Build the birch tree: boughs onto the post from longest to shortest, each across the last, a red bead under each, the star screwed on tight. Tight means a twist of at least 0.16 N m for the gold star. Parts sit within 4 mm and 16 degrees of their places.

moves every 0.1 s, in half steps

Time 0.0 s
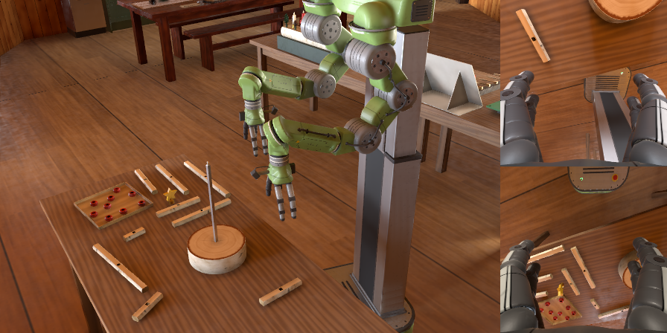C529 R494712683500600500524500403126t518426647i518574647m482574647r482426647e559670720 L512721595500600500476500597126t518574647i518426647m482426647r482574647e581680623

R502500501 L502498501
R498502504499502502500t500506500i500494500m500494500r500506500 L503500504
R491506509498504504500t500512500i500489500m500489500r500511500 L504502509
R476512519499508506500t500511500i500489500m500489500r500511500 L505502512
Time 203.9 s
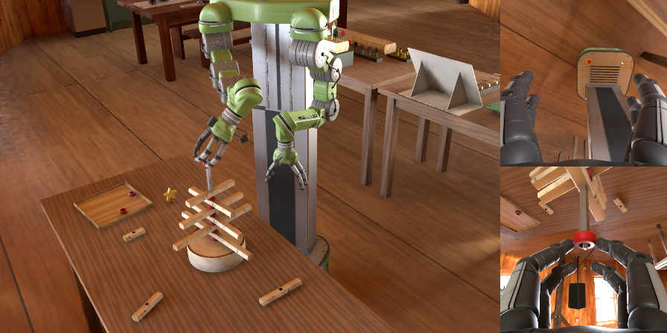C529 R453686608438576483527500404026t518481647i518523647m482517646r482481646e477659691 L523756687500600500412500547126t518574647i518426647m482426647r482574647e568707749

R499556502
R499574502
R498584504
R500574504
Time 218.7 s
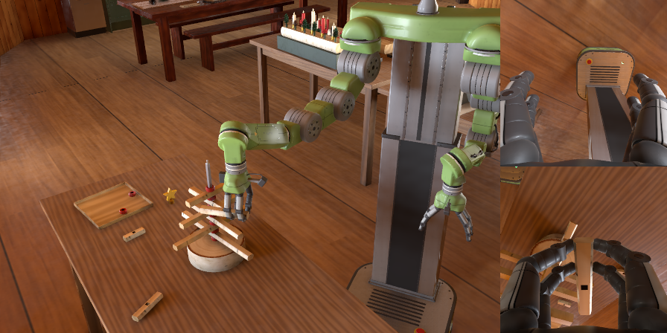C529 R479710570500600500463500407019t518483646i518518645m482518645r482482645e533666623 L648756596500600500412500548126t518574647i518426647m482426647r482574647e693708656

R462416541500540500500
R462416545502540501500
R464416546503538499500e476422519 Le498502499
R466420546501536498500e481416522 Le498504499
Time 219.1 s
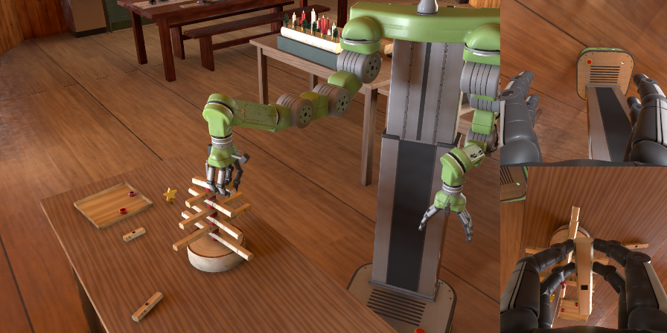C529 R471693579500600500439500421019t518483646i518518645m482518645r482482645e527653626 L648756596500600500412500548126t518574647i518426647m482426647r482574647e693708656

R473428542500532500500e484428521 Le498504499
R479446534502526501500
R488462523502518501500
R496480512
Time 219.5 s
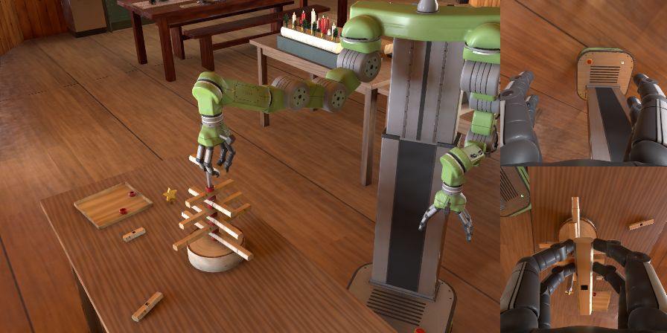C529 R466681586500600500425500434019t518483646i518518645m482518645r482482645e524642630 L648756596500600500412500548126t518574647i518426647m482426647r482574647e693709656

R500492504500502500500
hold
hold
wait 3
R505496503
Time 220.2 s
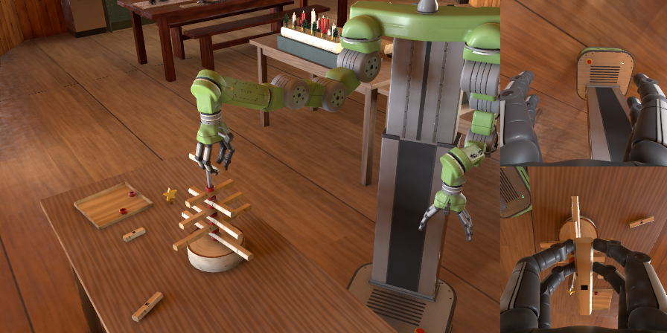C529 R465680586500600500424501435019t518483646i518518645m482518645r482482645e524641630 L648756596500600500412500548126t518574647i518426647m482426647r482574647e693709656

hold
hold
hold
R505498512 Le497514496
R504498522
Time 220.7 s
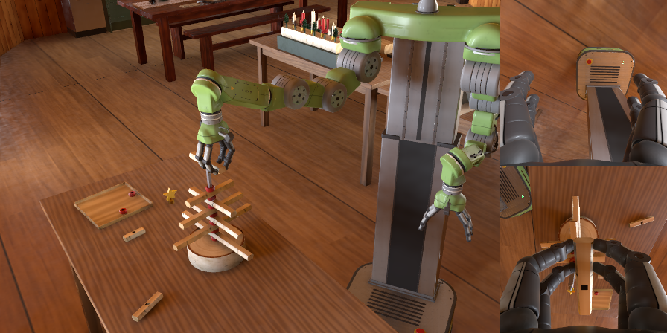C529 R466680587500600500424500435019t518483646i518518645m482518645r482482645e524641631 L648756596500600500412500548126t518574647i518426647m482426647r482574647e693709656

R501500544
R498498558
R499506556
R501510541
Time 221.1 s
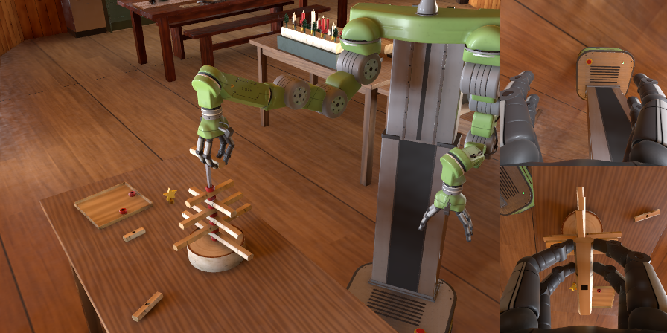C529 R465681596500600500424500435019t518483646i518518645m482518645r482482645e526644637 L648756596500600500412500548126t518574647i518426647m482426647r482574647e693710656

R502514522
R502516508
R503510499
hold
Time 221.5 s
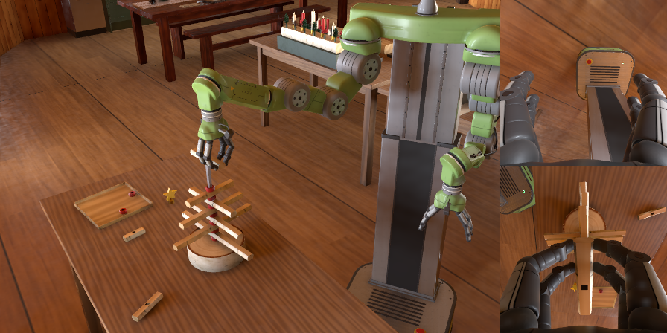C529 R465684599500600500424501435019t518483646i518518645m482518645r482482645e526647638 L647756596500600500412500548126t518574647i518426647m482426647r482574647e693710656

hold
hold
R505504503
R504510502
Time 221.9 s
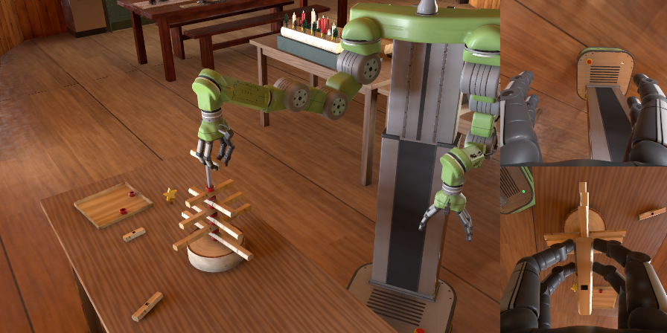C529 R465684599500600500424500435019t518483646i518518645m482518645r482482645e526647638 L648756596500600500412500548126t518574647i518426647m482426647r482574647e693710656

R504514502
R502512501499498502500
hold
R504502502500500500500
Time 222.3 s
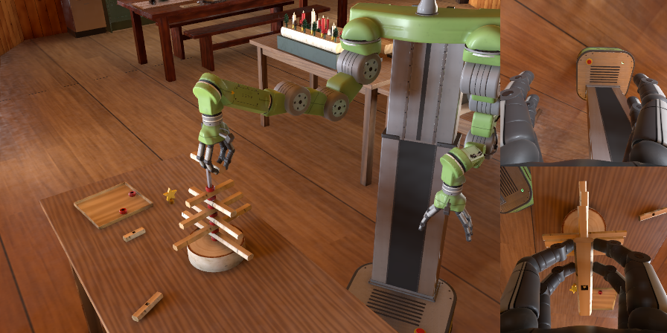C529 R465687599500600500425500434019t518483646i518518645m482518645r482482645e526650638 L647756596500600500412500548126t518574647i518426647m482426647r482574647e693710656

Rr500531484
hold
R504498500
R504508500
R505522503
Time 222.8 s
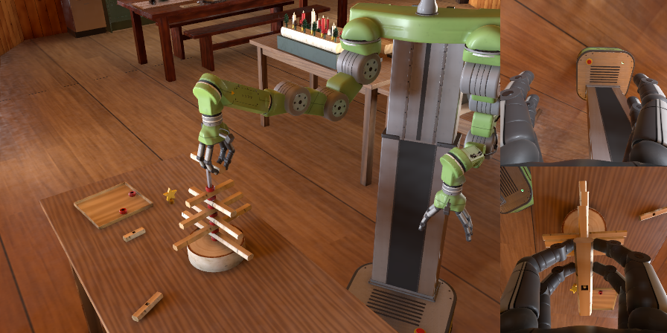C529 R465688599500600500424500434019t518483646i518518645m482518645r482482645e526650638 L647756596500600500412500548126t518574647i518426647m482426647r482574647e693710656

R505546503e505534503
R504566502e507544504
R504572500
R504564502
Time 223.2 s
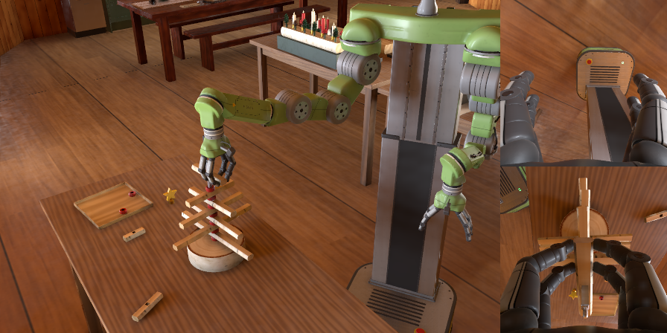C529 R465700599500600500425500434019t518483646i518518645m482518645r482483645e527659639 L647756596500600500412500548126t518574647i518426647m482426647r482574647e693711656

R504546502
R504530502
R504512500
hold
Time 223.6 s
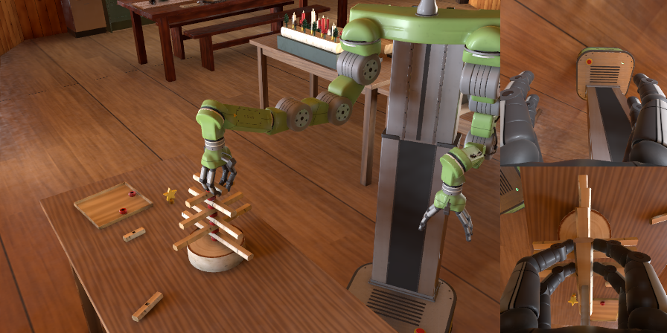C529 R465707599500600500425500434019t518483646i518518645m482518645r482483645e528664639 L647756596500600500412500548126t518574647i518426647m482426647r482574647e693711656

hold
R504498502t500517493i500476490m500475489r500524489
Rt500506498i500491497m500491497r500509497
R504500502t500499500i500501500m500500501r500499500
Rt500499500m500501500r500499500
Rt500498500i500501500m500501500r500499500
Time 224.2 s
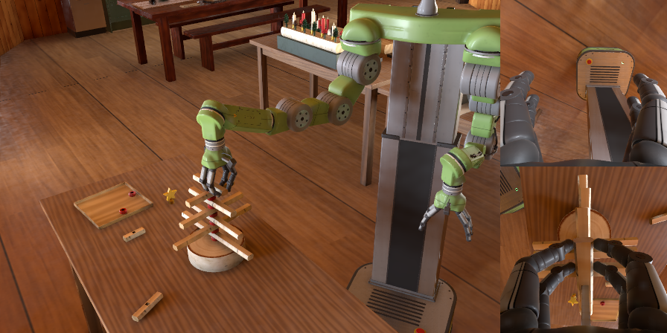C529 R465708599500600500425500434024t518480646i518520646m482521646r482481646e528665639 L648756596500600500412500548126t518574647i518426647m482426647r482574647e693711656

Rt500498500i500502500m500501499r500498500
Rt500494500i500505500m500505500r500494500
Rt500492500i500508500m500509500r500492500
Rm500507501r500493501
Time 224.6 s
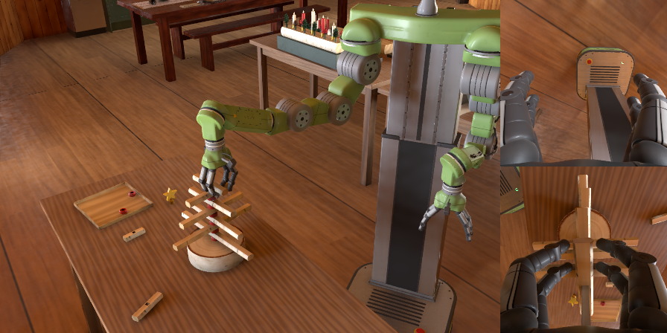C529 R465708599500600500424500435037t518473646i518526646m482526646r482475646e528665639 L648756596500600500412500548126t518574647i518426647m482426647r482574647e693711656

hold
R504494500
R504486500r500499500
R506474497r500499500
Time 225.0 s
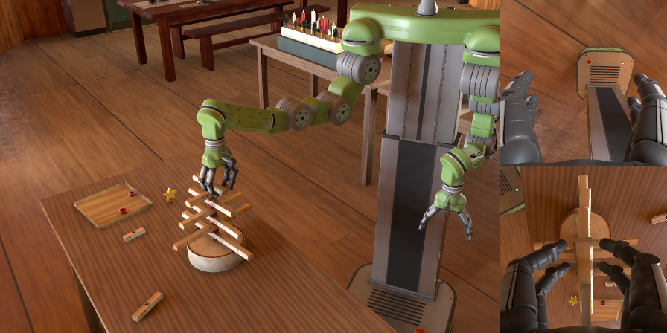C529 R465706599500600500424500435041t518471646i518529646m482529647r482472647e528664639 L648756596500600500412500548126t518574647i518426647m482426647r482574647e693711656

R517454489
R529444488503498504500
R541454522510490510500
R548474562518484517500
